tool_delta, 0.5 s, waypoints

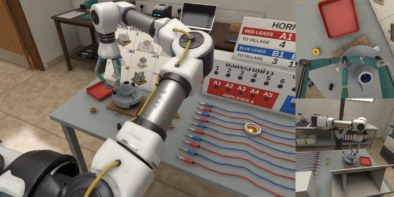R -146 465 684, 0 100 0, 100 0 7, 25, tips 0 -19 199, 16 9 199, -17 10 199. Base. Camera 1385, 0 61 79, 100 0 0

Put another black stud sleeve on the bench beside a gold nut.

R499500523501501499500t500500500i500500500m500499500 B500500500
